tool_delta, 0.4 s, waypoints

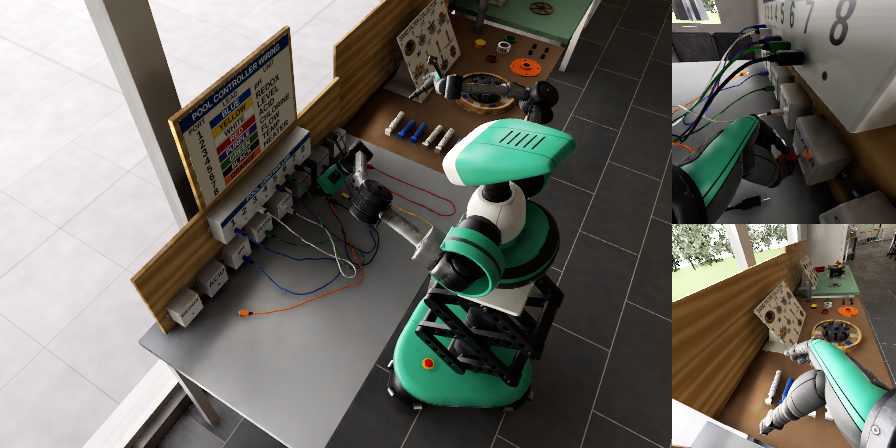R 289 1089 1437, -60 71 36, 52 0 85, 96, tips 15 -12 123, 21 106 124, 4 106 125, -13 107 122, -28 104 102. L -87 1285 1145, -54 79 30, 49 0 87, 2, tips 15 -35 124, 16 -58 125, 7 -45 63, -10 -43 56, -22 -42 51. Base. Camera 1353, 0 79 61, 100 0 0

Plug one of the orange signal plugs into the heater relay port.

R500500501t500500500i500500500m500500500r500500500l500500500 L499500501500500500498t503488497i502512496m500500501r499499500l500500500 B500500500
